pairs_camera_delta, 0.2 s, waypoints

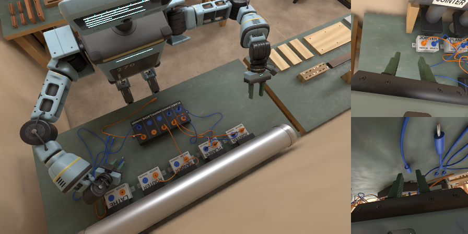R -287 234 879, 16 -31 94, -97 -24 9, 30. L 396 -109 851, 16 85 50, -96 26 -12, 44. Base. Camera 935, 2 -39 -92

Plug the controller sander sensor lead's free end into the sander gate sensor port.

R: position x=+0 y=+6 z=+14 rotation rx=-0.1 ry=+0.0 rz=+0.0 | L: position x=+0 y=+0 z=+0 | base forward=+0 left=+0 turn_left=+0.0
